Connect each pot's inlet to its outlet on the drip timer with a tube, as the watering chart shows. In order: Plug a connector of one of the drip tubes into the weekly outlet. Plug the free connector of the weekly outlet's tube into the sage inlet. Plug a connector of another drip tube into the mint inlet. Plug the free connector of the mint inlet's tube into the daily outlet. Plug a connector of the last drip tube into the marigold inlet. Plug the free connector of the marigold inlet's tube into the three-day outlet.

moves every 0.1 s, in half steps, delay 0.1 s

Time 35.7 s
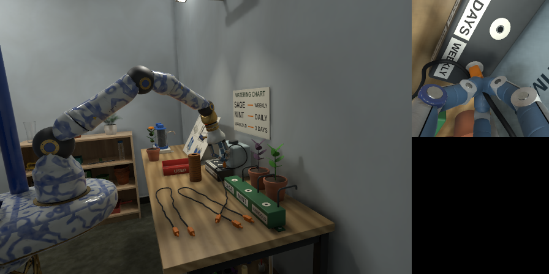C510 R515570511527596508592472528000t500496645i503505647m491508647e443481454

R502546496498524504500t500518489i475481479m527481481
R502546496498522504500t500514492i479484484m522484486
R502546496496516505500t500510495i484487489m518486491
R502540493498510507500t500505498i489490494m512489495
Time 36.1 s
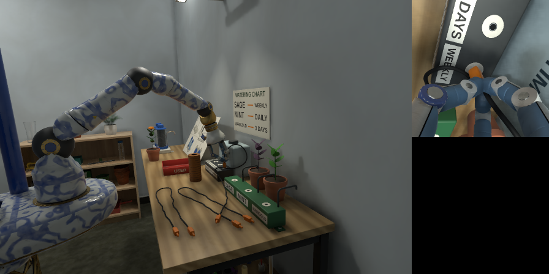C510 R515570511529596503595471513000t500497645i503506647m491509646e442481457

R502530493t500504499i491490494m511490496e512516496
R504520495e511512494
R504514495e508508497
R502512493t500505497i488490492m512490495e506506498
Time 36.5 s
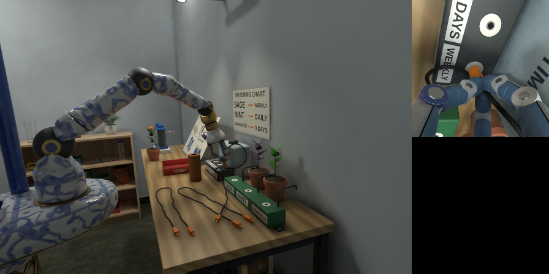C510 R515569511528596502595472511000t500496646i505506649m491509647e442482457

R504512495t500506497i487490491m513489494
Rt500507496i485489490m514489493
Rt500508496i484489490m515488493
Rt500509495i483488488m516488491
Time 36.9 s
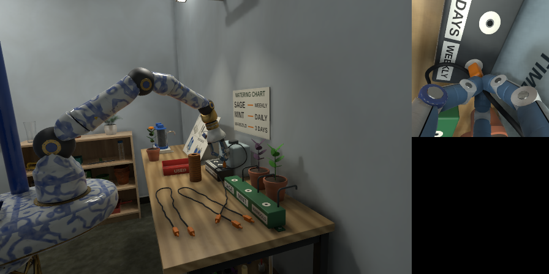C510 R515569511527596502596473511000t500496646i505505649m491508647e442482457

Rt500510495i482488488m517487491
R503502500500500500500t500511494i481487487m518487490
Rt500512494i480487486m519486489
R502506499t500513492i479486484m520486487
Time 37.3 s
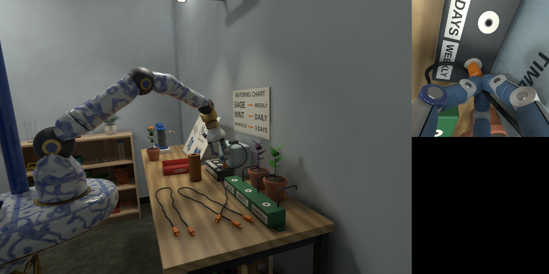C510 R515568511527596502596472511000t500495646i505505649m491508647e442481457

Rt500514492i478486483m521486486
Rt500515491i477485482m522485485
Rt500516491i476485481m523485485
R500500500t500517490i475484480m524484484
Ri474484479m525484482
Rt500518489i474483478m526483482
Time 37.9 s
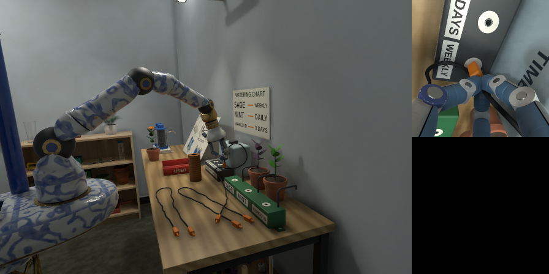C510 R515568511527596502596473511000t500495646i505504649m491507647e442481457

Rt500519488i473483477m527483481
Ri472482476m528482480
R500500500t500521487i471482475m529482479
Rt500521486i470482473m529481477
Rt500522485i470481472m530481476
Rt500523485i469481471m531480475
R500504500t500521485i470481472m530481476
R500514497t500508493i484489485m517488487
R502520496498500501500t500487499i508503496m496501497
R500518497t500477501i521511498m483508500
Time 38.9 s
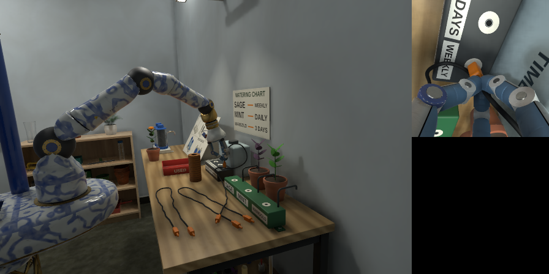C510 R515568511527596503596472511000t500495646i504504648m491507647e442481457

Rt500474502i523513499m480510501
Rt500483501i519512500m480509502
Rt500494500i508505500m492504500
Ri502501501m499501500
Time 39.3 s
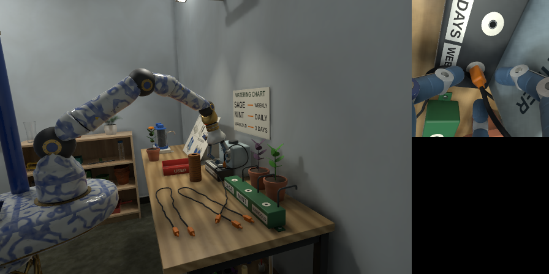C510 R515571511527596502596473511042t500470646i525514646m475515646e443482457

Rm502499500
R502498499t500501500
R500494500i500501501
R496484498
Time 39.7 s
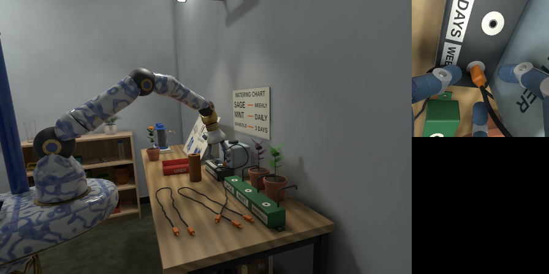C510 R515570510527596502596473511045t500469646i527514647m473515646e443482457

R490466500
R482438499
R478416497
R482406493498500501500i500500499
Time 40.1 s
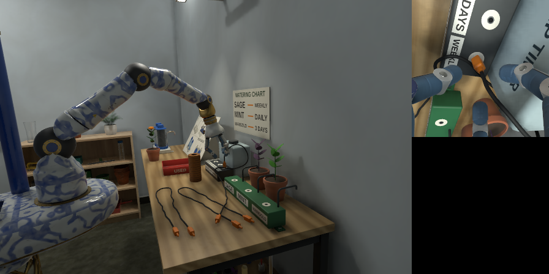C510 R512560510527596502596473511045t500470646i527515647m474515646e440478456

R487414482495494506500
R491448457487484517500
R496484431481474524500
R500516413475470531500
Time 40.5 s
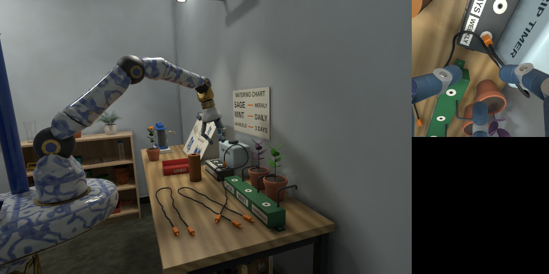C510 R509546503520598498596481520045t500470646i526515646m474515646e436472452

R502530402472466533500
R506530396469466533500
R504528395468466531500
R503532396469466533500e534540485
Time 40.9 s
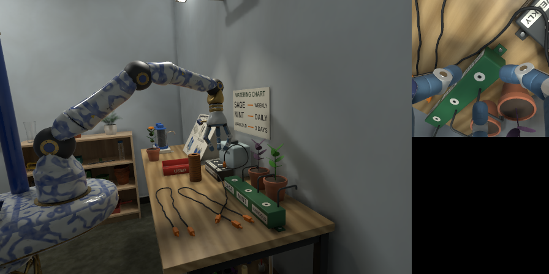C510 R509551482500598480589509545045t500470646i527515646m474515646e443477448

R502536399472466533500e533542483
R503542400472464533500
R500542406472464533500
R499538414472466533500
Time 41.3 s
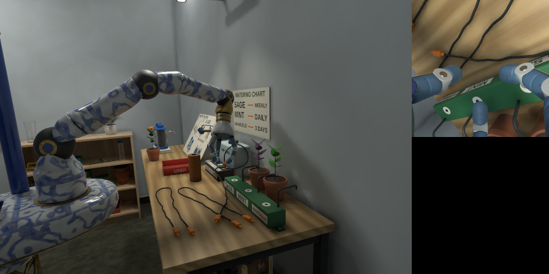C510 R509558459485590458568540561045t500470646i527515646m474515646e449485445

R501538420471466534500
R500540423469466535500
R499546424472470536500
R494554425475476531500
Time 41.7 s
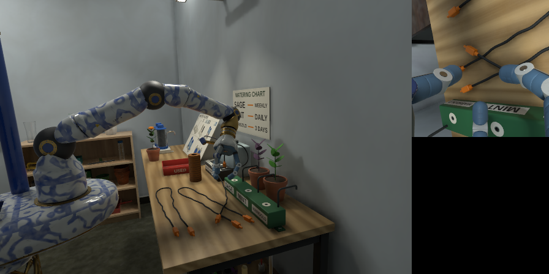C510 R509566441477574436538567564045t500470646i527515646m474515646e454494445

R490558430479482523500
R490552446488488514500
R491538464
R495518484
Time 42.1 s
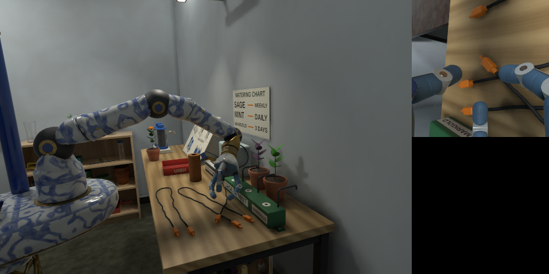C510 R507577427474562426520579558045t500470646i527515646m474515646e457501444

R499504496
hold
R498500501
R499502498t500504500i497498500m503499500
R497506492500498500500t500505500m504498500
R492514486i496498500
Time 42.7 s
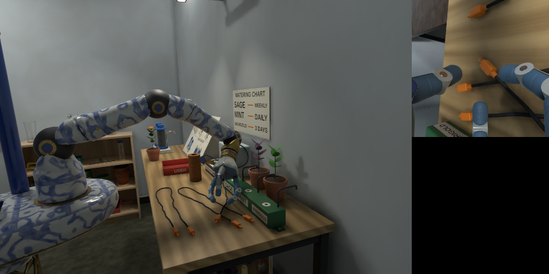C510 R506579426475562426520579558044t500471646i526515646m474515646e457501443

R490522480500498500500t500504500i496498500m503498500
R489526476t500503500i496498500m503498500e504500482
R491526474500498500500t500501500i499499500m501499500e506502481
R493524478t500506498i493496497m508496497
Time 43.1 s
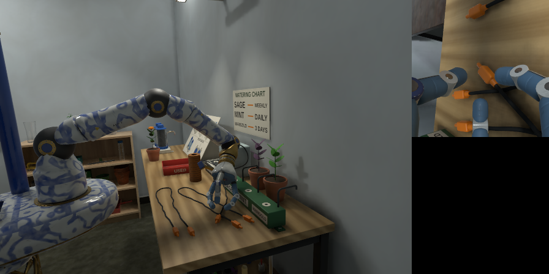C510 R505583423476561425519579558035t500476646i522513646m478513646e458501440

R495518486t500501500i499499500m502499500
R496514491t500505498i494496498m506497498
R498510494t500498501i503502502m497501502
R499506498t500498501i502501501m498501501
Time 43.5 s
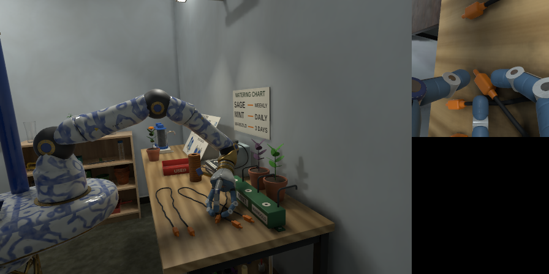C510 R503588418476561425519579558025t500479646i518510645m482510645e458501438

R500504500m496503502
R500504500m496504503
hold
Rm495506503
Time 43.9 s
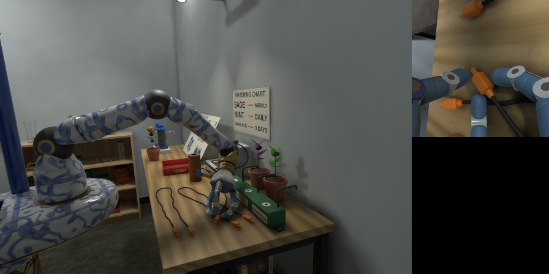C510 R503589418476561425519579559026t500478647i520511646m483508645e458502438

Rm494507503
Rm494508503
Rt500504500i497499500m500503502
R500504497t500509500i492496500m506499501
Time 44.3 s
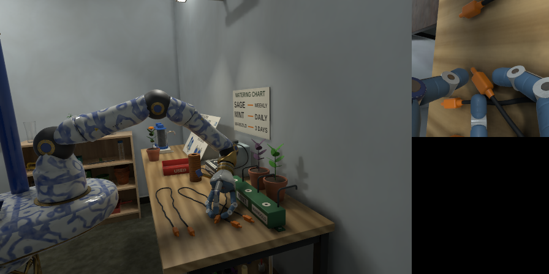C510 R503589418476562425519579559027t500478647i520511646m483508645e458502438

Rt500511500i490495500m508498501
Rt500502499i497498499m502501500
Rt500508496i490494495m510497495
Rt500513493i483490489m518493490
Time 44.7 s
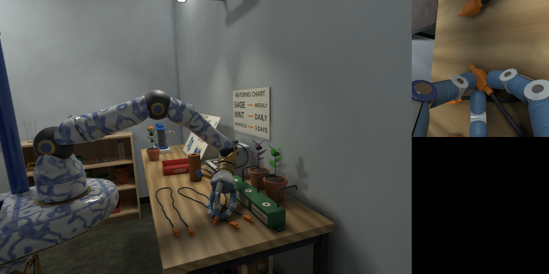C510 R503589418476562425519579559014t500486646i514508647m487505646e458502438

Rt500516492i479489487m521491488
Rt500511495i480491488
Rt500508496
hold
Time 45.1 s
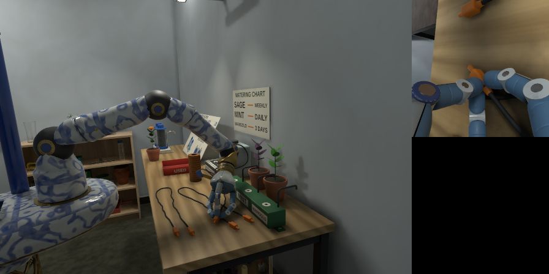C510 R503589418476561425519579559004t500495642i513505645m489502644e459502438

hold
hold
R500496500
R499490498
R496490491
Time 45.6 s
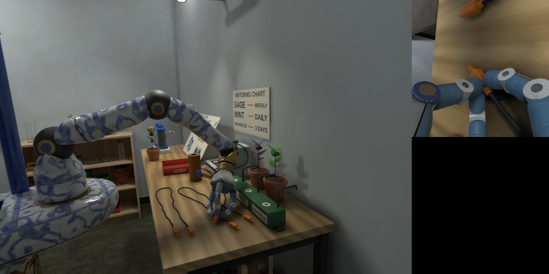C510 R503589418476561425519579559004t500495643i513505645m489502644e458502438

R494492482
R493496478
R492500476
R493504478
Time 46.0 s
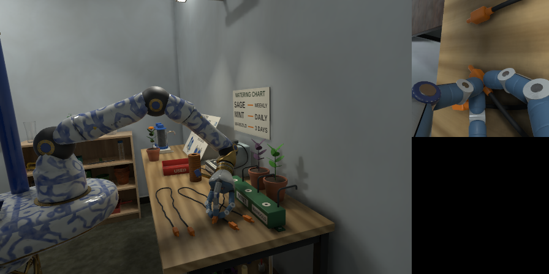C510 R502587415476561425519579559004t500495643i513505645m489502644e458499436

R494506482
R497506490
hold
R500502500
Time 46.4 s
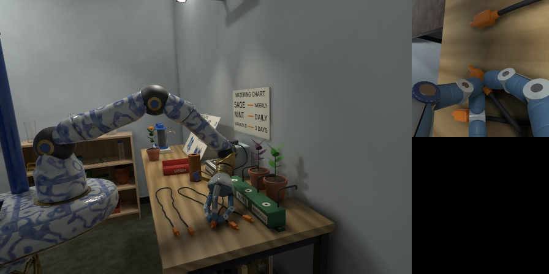C510 R501589411476561425519579558004t500495643i513505645m489502644e458498434

hold
hold
hold
Rt500505497i483493490m516494491
R500498500t500494501i494499496m505501497
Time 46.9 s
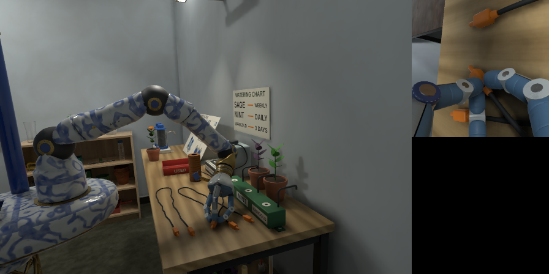C510 R501589411476561425519579558004t500495643i513505645m489502644e458498434

Rt500481503i507507500m491509501
Rt500478504i512510501m486512502
Rt500481503i513510502m485513502
Rt500492501i509506502m487510502
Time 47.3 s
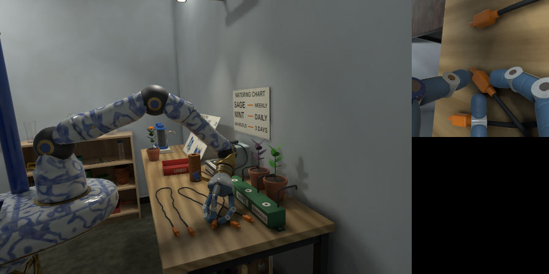C510 R501588411476561425519579558030t500476646i520511646m481509645e458498434

Ri504502501m491509501
Ri502502501
hold
R500500500i502502501
R501496502m497506501
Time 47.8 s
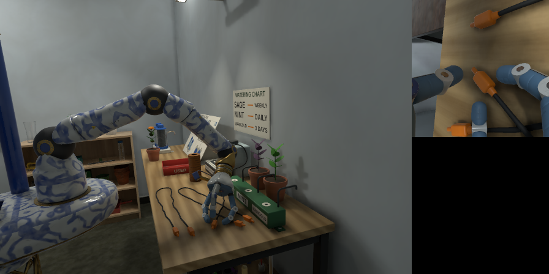C510 R501588411476561425519579558042t500471646i524513646m473514646e458498434

R501490504i501502500m498506501
R503482510i500501500m500504501
R503472518i499500500
R505466524i499499500m503497500
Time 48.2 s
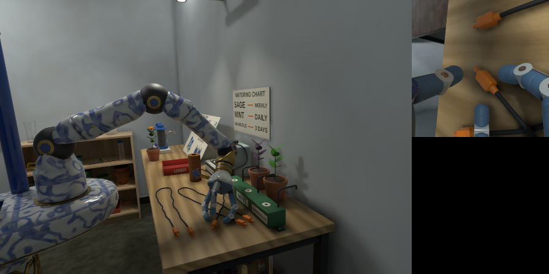C510 R501586412476562425519579559046t500471646i526515647m471519647e457497435

R503468525m504495500
R504478519
R503486510
R501494504
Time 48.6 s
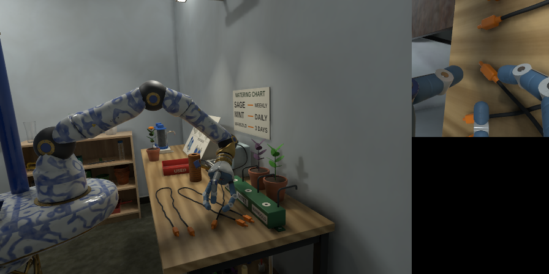C510 R502580417476562425519579559043t500471646i525515647m474516647e456495437

hold
hold
R498506494t500502500i497498500m503498500
R496512488500498500500t500505500i495497500m505497500
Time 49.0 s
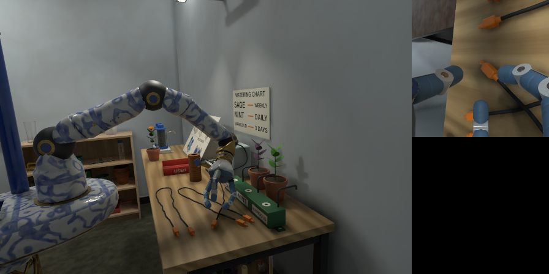C510 R502579418476562425519579559042t500471646i525515647m475515647e456494437

R494520482500496500500m505497500
R493526478500496500500t500501500i498499499m502499499
R492528476t500505498i493496497m507495497
R493524478t500502500i499499500m501499500e505508484
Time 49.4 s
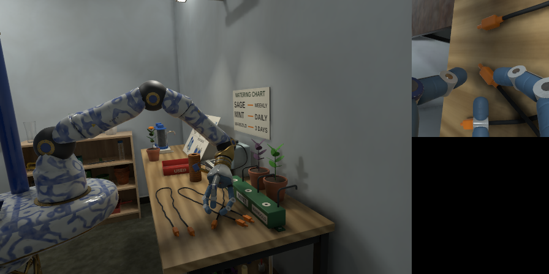C510 R501583414478561424517579559032t500476646i521512647m480512647e456495436

R495520484t500504499i495497498m505496498
R497514490t500508497i490494495m511494495
R498510494t500499501i502501501m498501501
R499508498
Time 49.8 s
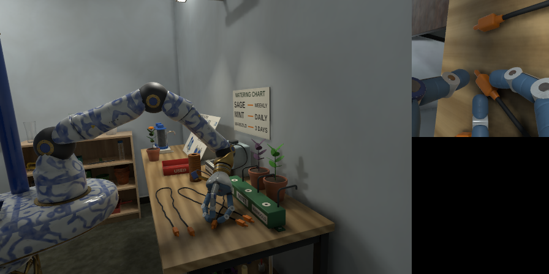C510 R500588410478561424517579559020t500480645i515509644m485508644e457496434

R500506500i507505503m492505503
Rm496503501
Ri502502501
hold
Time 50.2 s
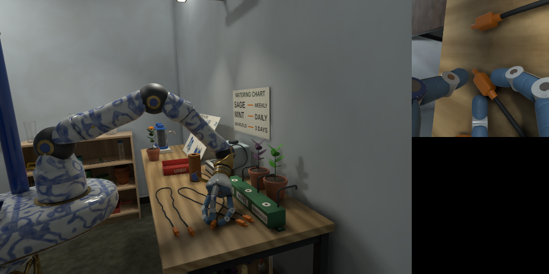C510 R500589410478561424517579559028t500477647i519510646m481510646e457497434

Rm499502501
hold
R499502498m499502501
R496502498i502502501
R495504496i502503501
R496506495m499503501
R498506497
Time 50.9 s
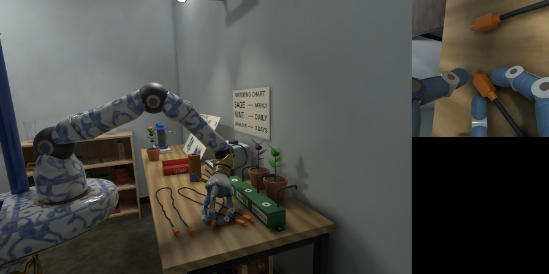C510 R499589410478562424518579559028t500477647i519510646m480510646e457497433

Rm499504501
Ri503505502
Rm499505501
hold
Rt500503500i499502502m502502501
Rt500509500i494498501m507498501
Rt500506500i497500500m504500500
Rt500506498i492497497m508497497
Rt500511495i485493493m515493493
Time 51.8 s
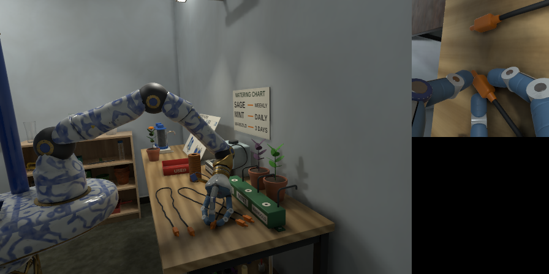C510 R499589410478562424518579559020t500482647i517508647m483508647e457497433

Rt500516491i480490488m521490488
R500500500t500513493i481491489
Rt500508496
Rt500506497i481493489
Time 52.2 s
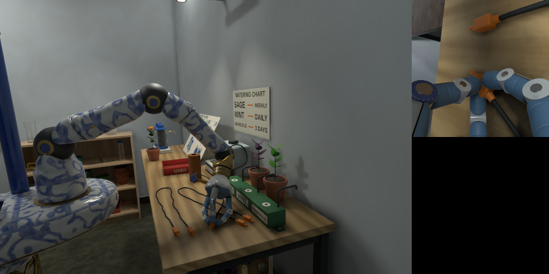C510 R499590409478561424517579559006t500493642i512504645m488504645e457497433

Rm519493489
hold
hold
R500484500t500507496i480493488m520493488
R501464504503500498500
